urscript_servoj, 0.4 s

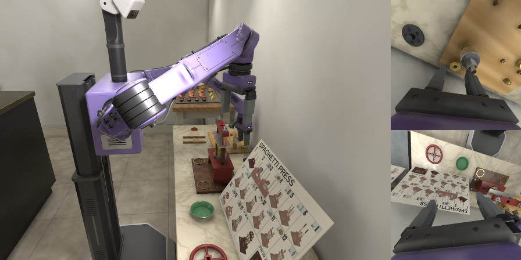R joints 148 59 61 99 -7 -137 65, 438 -312 412, 0 0 -100, -41 91 0, 94. L joints 110 1 15 59 -9 -55 52, 653 186 55, 12 4 -99, -31 95 0, 46. Torso joints 714. Base. Camera 229 -991 673, 12 90 -41, 99 -12 1
servoj([2.5816, 1.0338, 1.0577, 1.7328, -0.1284, -2.3952, 1.1399]) # right
rq_move(0) # right
servoj([1.9224, 0.0162, 0.2567, 1.0382, -0.1593, -0.9514, 0.9048]) # left
rq_move(129) # left
set_torso([0.714])
set_base([0.000, 0.000, 0.0000])

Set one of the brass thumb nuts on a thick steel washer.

servoj([2.5801, 1.0342, 1.0582, 1.7338, -0.1300, -2.3938, 1.1394]) # right
servoj([1.8976, 0.0214, 0.2704, 1.0219, -0.1836, -0.9458, 0.9133]) # left
